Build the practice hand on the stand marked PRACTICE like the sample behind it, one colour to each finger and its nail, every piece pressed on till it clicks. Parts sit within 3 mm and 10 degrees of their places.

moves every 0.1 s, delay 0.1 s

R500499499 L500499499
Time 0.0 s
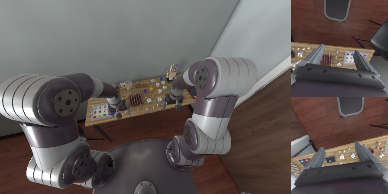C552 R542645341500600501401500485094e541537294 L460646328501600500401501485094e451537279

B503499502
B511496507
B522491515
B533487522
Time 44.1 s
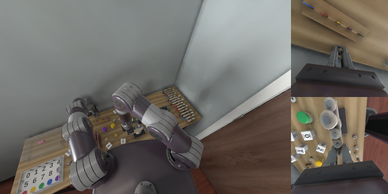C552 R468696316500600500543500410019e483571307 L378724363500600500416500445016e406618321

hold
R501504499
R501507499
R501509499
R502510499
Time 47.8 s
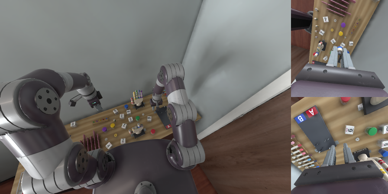C552 R520687364500600500402500479027e527568335 L433635331499600501459499591016e445537273

L556525479499541499500e513502497
L555528481499540498500e513504505
L555530484500539498500e516506512
L556533488500538498500e520510520
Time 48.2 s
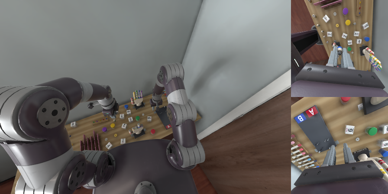C552 R520687364500600500402500479027e527568335 L455646322499600500515500599016e451538275

L556535491500535499500e526514526
L554536497500526499500e532519531
L551535503500517498500e534521532
L540529508500508498500
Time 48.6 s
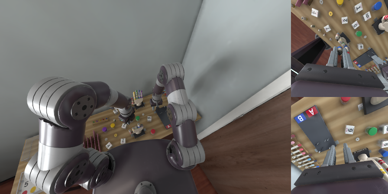C552 R520687364500600500402500479027e527567335 L477660320498600500555501584016e463545286

L527520510
L514510506
hold
hold
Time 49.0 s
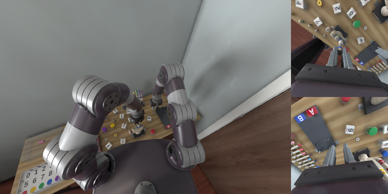C552 R520687364500600500402500479027e526567334 L486668322500600500558500581016e468549291

hold
hold
hold
L499500500
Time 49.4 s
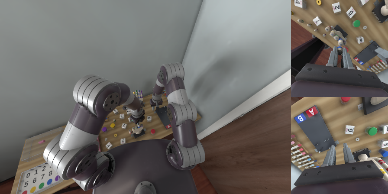C552 R520687364500600500402500479027e527567335 L487668323500600500558500581016e469549291

R499499499
hold
L499499499
hold
hold
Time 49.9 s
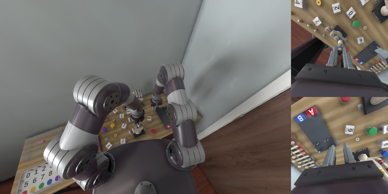C552 R520687364500600500402500479027e527567335 L486668323500600500558500581016e468549292

L500506500
L501512501
L501516501
L501517501
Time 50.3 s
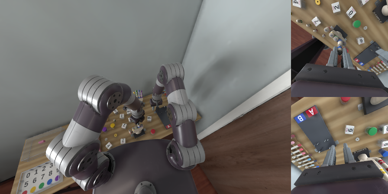C552 R520687364500600500402500479027e527567335 L487671323500600500558500581016e469551294

L501515500
L500512499
L500507498
hold
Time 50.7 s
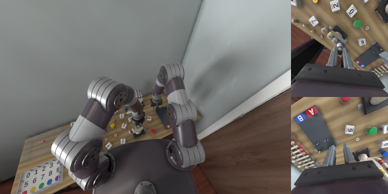C552 R520687364500600500402500479027e527567335 L487677324500600500558500581016e472556298

hold
L500500499
L500499499
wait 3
L500499499500500500510
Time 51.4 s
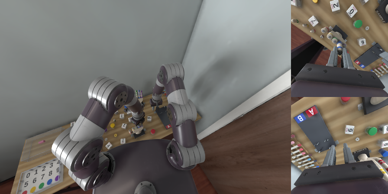C552 R520687364500600500402500479027e527567334 L487677324500600500558500581016e472556298

hold
hold
hold
hold
L500492499
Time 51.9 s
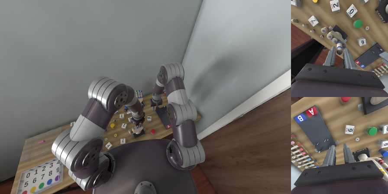C552 R520687364500600500402500479027e526567335 L487677324500600500558500581026e472556298

L499481498
L496464498
L491450497
L479445497
